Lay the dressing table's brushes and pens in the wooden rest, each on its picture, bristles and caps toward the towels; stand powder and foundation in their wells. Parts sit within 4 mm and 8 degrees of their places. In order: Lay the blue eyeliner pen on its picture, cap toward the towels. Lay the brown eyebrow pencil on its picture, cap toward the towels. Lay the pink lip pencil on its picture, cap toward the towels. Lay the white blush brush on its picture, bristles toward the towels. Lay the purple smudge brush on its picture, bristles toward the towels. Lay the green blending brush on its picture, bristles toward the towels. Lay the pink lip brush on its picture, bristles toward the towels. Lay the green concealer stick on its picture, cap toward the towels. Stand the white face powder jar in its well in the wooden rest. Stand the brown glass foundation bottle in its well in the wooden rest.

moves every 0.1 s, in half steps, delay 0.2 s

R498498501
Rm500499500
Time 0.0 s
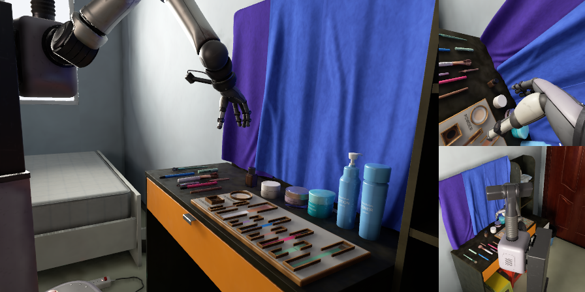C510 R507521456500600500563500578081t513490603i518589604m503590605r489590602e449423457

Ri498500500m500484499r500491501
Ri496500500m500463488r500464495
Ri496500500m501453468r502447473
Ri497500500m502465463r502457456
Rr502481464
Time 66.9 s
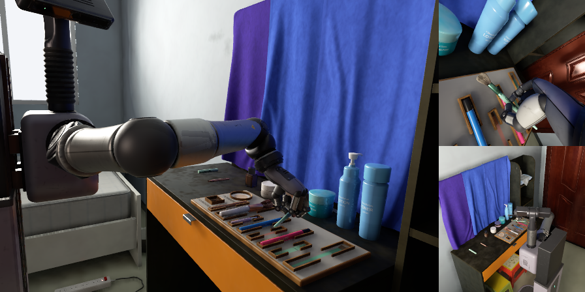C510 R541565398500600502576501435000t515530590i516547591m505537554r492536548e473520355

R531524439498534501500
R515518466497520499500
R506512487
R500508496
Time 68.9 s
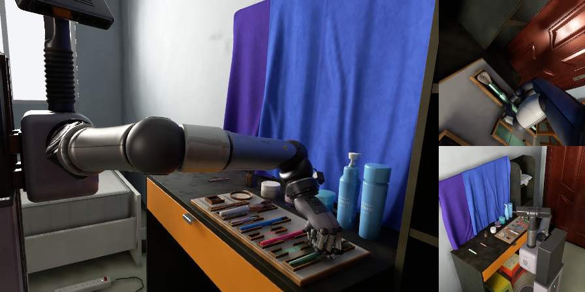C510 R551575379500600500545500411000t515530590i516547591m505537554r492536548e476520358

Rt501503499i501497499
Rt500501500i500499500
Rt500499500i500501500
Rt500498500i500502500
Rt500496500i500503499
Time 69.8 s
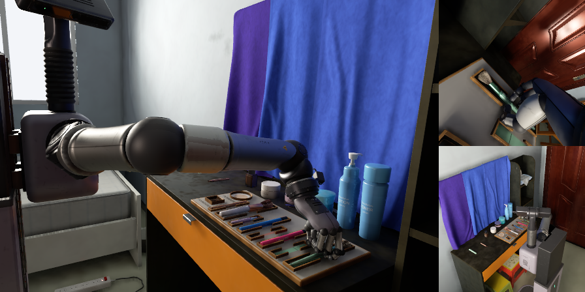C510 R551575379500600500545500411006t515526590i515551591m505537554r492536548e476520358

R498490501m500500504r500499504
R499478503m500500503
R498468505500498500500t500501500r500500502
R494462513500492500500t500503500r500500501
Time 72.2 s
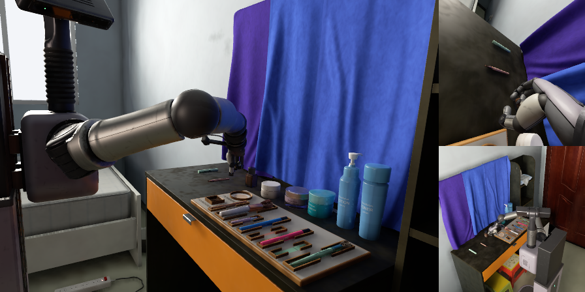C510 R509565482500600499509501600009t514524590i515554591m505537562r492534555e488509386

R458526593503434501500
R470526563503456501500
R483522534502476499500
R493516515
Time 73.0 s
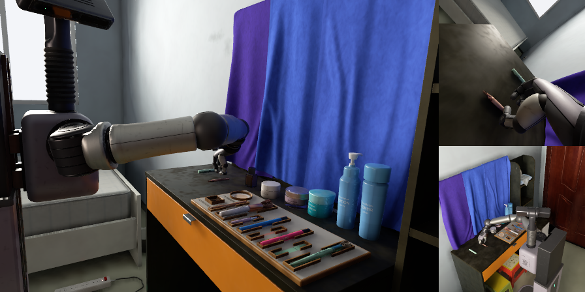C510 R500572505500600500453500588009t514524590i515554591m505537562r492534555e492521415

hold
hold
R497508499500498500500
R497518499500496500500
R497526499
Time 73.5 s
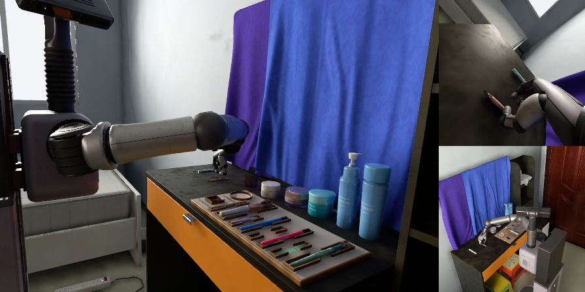C510 R500572505500600500453500588009t514524590i515554591m505537562r492534555e492521415

R497526499
R498522501
R498514501
R498508501
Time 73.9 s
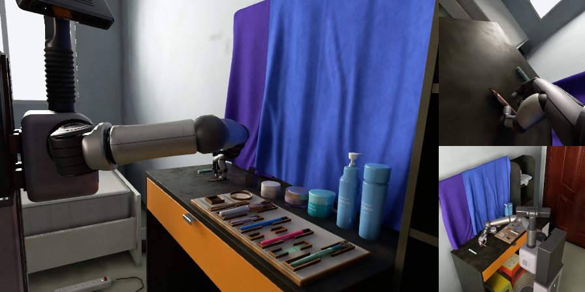C510 R499577505500600500452500588009t514524590i515554591m505537562r492534555e493523416

hold
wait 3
Rt500504500i500496501
hold
Ri500495500
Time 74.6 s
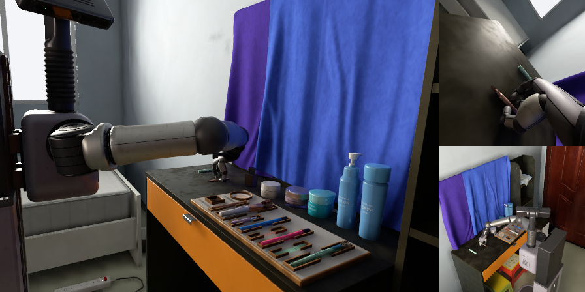C510 R500578505500600500452500588009t514524590i515554591m505537562r492534555e493524416

Rt500502500i501495500
Rt500502500i501495500
Rt500497500i500496500
hold
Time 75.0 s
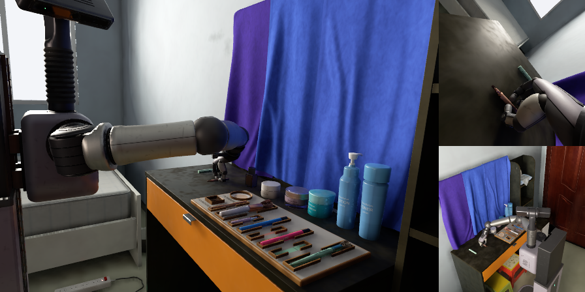C510 R499578505500600500452500588002t514528591i515549591m505537562r492534555e493524416

Rt500502499i500499499m500500499
Rt501505498i501498498m500500497r500500497
hold
R498490501i500497499m500500497
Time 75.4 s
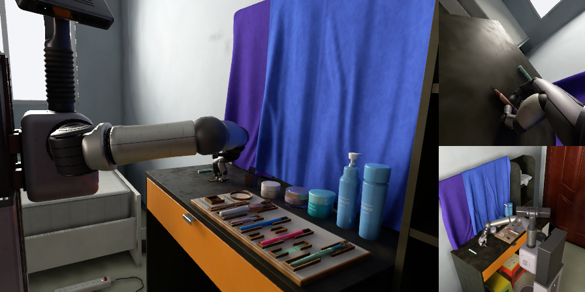C510 R499578505500600500452500588002t514526590i516545591m505537562r492534555e493524416

R498478501t500503499m500500497r500500498
R497462499500502500500r500500498
R498454494500506500500t500504499m500500497r500500498
R503450480500518500500i501497499r500500498
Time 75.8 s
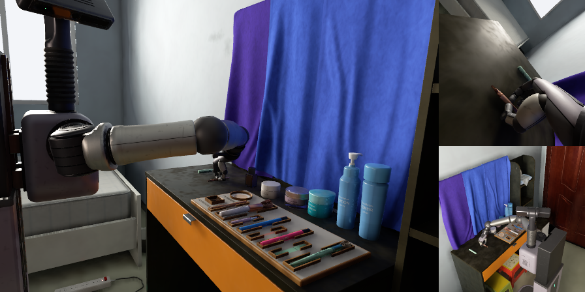C510 R500577505500600500452500588000t515529590i516545591m506537558r492534552e493523416

R510452458500536500500m500500498r500501498e499464436
R518458429499560498500i501496498m500501498e495454401
R525466401499584498500
R529476378500602500500
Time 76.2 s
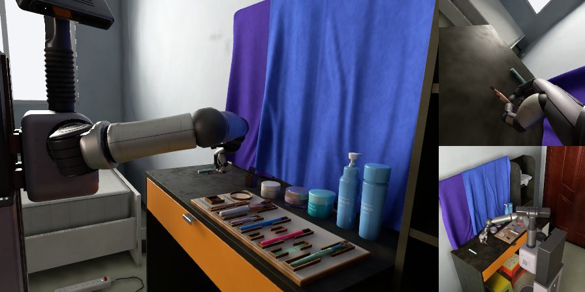C510 R500569502500600500461500592000t515530590i516545591m506537555r492534550e492518410

R529486367501612502500e452436366
R531494362501618502500e447454377
R531498362501620502500e448476391
R533500361500622500500e455498404
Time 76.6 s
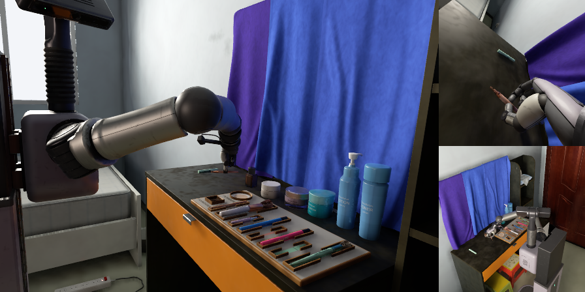C510 R505565485501600499508501600000t515530590i516545591m506538554r492535549e488507388

R535500361500624500500
R537498360499624498500
R538498357497624499500
R538498357497624499500
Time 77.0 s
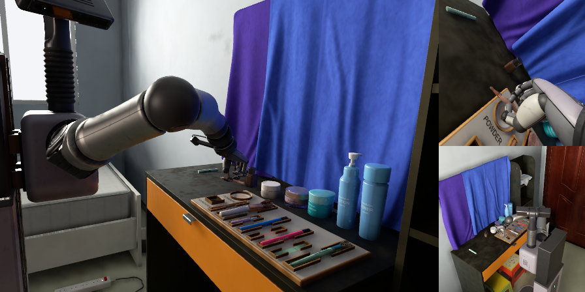C510 R511565457499600501578500563000t515530590i516545591m506538554r492535549e479505369

R537498355496624500500
R537500355496622501500e488524475
R535504356496622501500e492526479
R534512363496618501500e497522486
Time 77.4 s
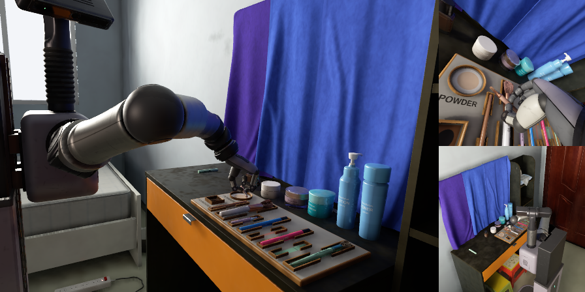C510 R518565432500600502600500493000t515530590i516545591m506538554r492535549e474509361

R530518375496608500500e501520491
R526522398496588500500
R517524425496564501500
R510522453496540501500
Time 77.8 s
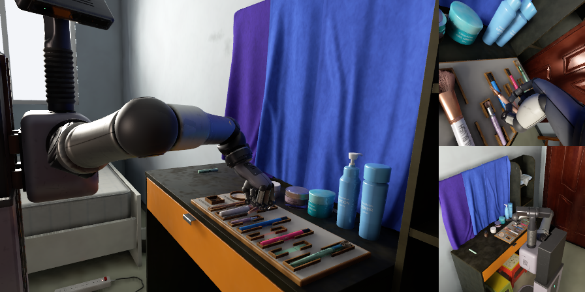C510 R524566409500600502572501430000t515530590i516545591m506538554r492535549e473514357

R505518479498520501500
R502510493
hold
R498500501
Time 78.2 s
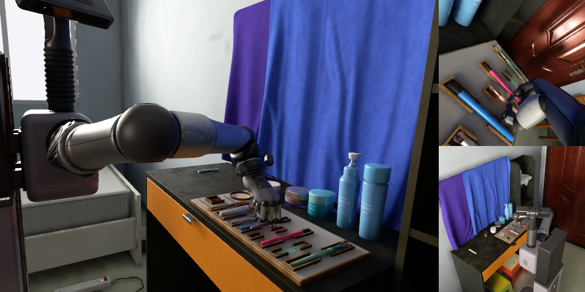C510 R527571398500600500547500412000t515530590i516545591m506538554r492535549e474515357

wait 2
R500502500
R499506498500502500500
R499512498
R500514500
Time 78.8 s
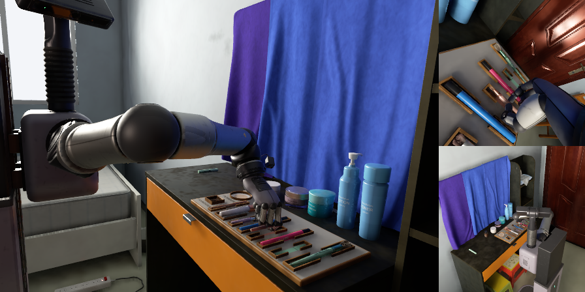C510 R527571398500600500547500412000t515530590i516545591m506538554r492535549e474515357

R498510501
hold
hold
Rt501503500i501495497r500501499
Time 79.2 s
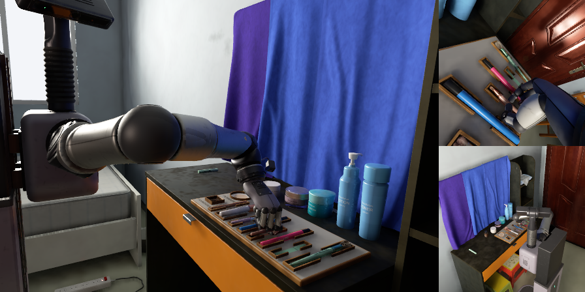C510 R527574398500600500546500411000t515530590i516545591m506538554r492535549e474516357

hold
Rt500502500i500496498
Rt500501499i500499499r500499500
Rt500500499i500501500r500499501
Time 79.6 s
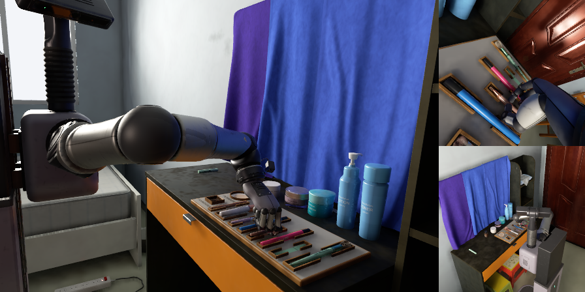C510 R527574398500600500546500411000t515529591i517544591m506538554r492536548e474516357

Rt500498499i500503500
Rt500497500i500504500
Rt500496500i499506500m500500501r500500501
Rt500498500i499506500m500499504r500499503
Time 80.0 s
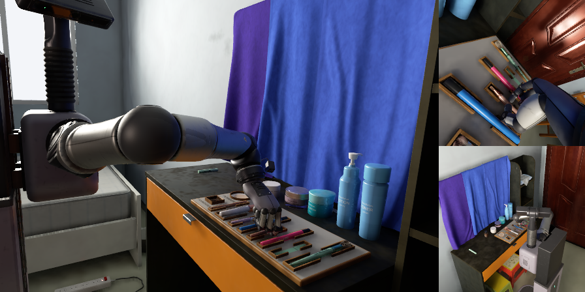C510 R527574398500600500546500411001t515528590i516546591m506538554r492535549e474516357

Rm500500505r500499504
R501498502i499502500m500500505r500499505
R501490502m500500504
R499480503m500499503
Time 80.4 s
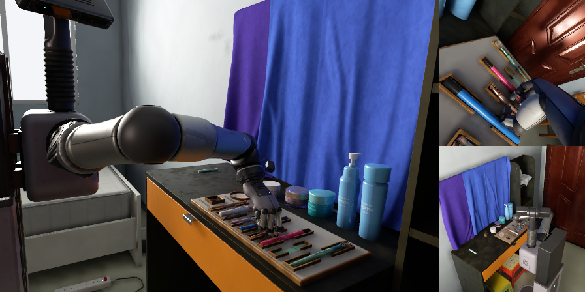C510 R527574398500600500546500411007t515525590i515552591m506537557r492534551e474516357

R496470506500496500500r500500501
R495466515500490500500
R488466537500476500500
R482468565500460500500m500500501
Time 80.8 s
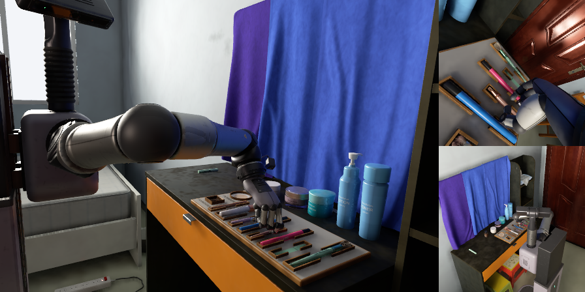C510 R527571398500600500547500412007t515525590i515553591m506536562r492534555e474515357

R471472599500436500500
R464478627500416500500e512466532
R457488647500402500500e516464541
R455494658500396500500e519462551
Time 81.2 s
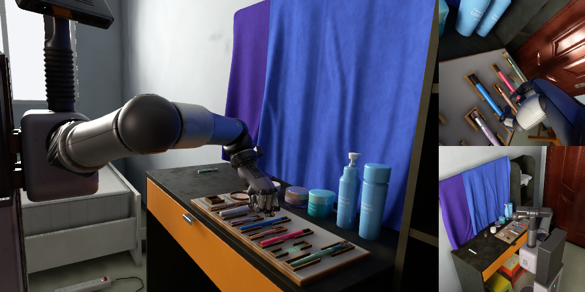C510 R525566405500600500560500420007t515525590i515553591m506536562r492534555e474511359

R452498661500392500500e520464554
R451500664500390500500e523468560
R451500664502390499500
R451500666503392501500
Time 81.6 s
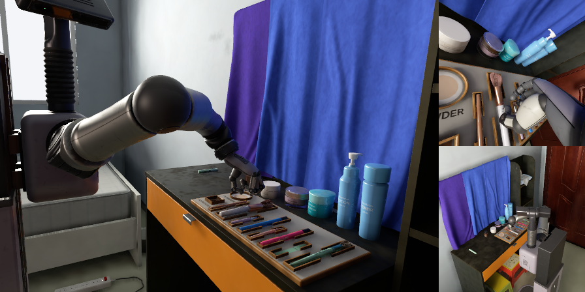C510 R517564434500600499597500475007t515525590i515553591m506536562r492534555e477504368

R453498665503392501500
R451498664503390501500e527494584
R453498663503390501500e528504590
R453500663503390501500e529516600
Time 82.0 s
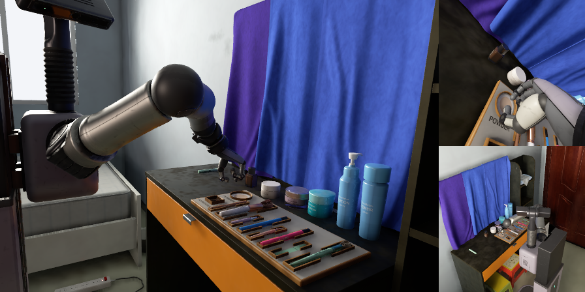C510 R509565462500600499592500540007t515525590i515553591m506536562r492534555e481499381

R453498665503392501500e529530611
R454498667502392499500e531554621
R456502666504392499500e527580633
R455508663503392501500e513598649
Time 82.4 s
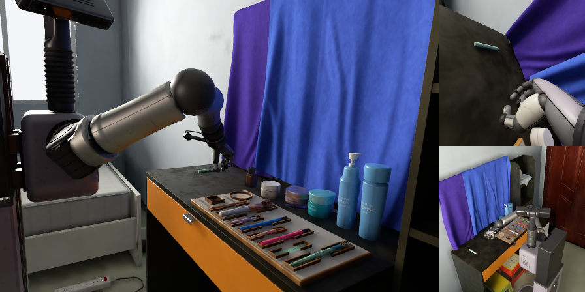C510 R500565491500600498548502588007t515525590i515553591m506536562r492534555e486500398

R458518649503400501500e493604652
R460524631503412503500
R468528597503434501500
R478528566503456501500
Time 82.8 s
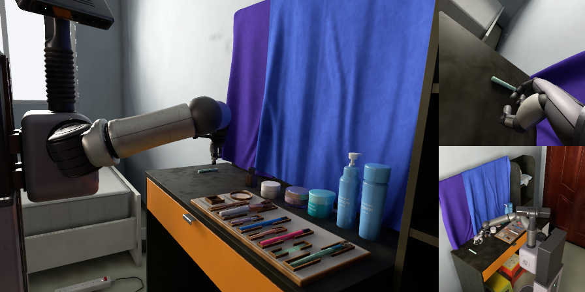C510 R493566519501600498485502599007t515525590i515553591m506536562r492534555e489515424

R487522535504476499500
R495516515
hold
R498504501500500500500
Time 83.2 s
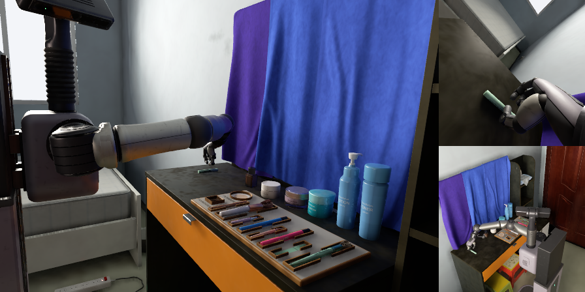C510 R488571533500600499454500589007t515525590i515553591m506536562r492534555e482526442

hold
hold
hold
hold
